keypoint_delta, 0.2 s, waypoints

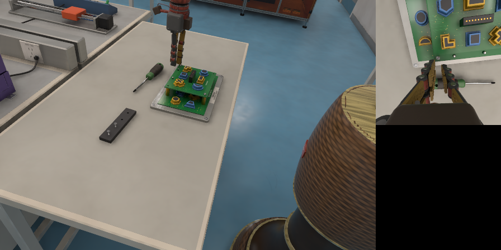R 1 460 911, 0 100 0, -33 0 -94, 14. Camera 531, 7 65 76, 99 -11 0

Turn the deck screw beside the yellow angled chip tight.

R524500488497500496500500505
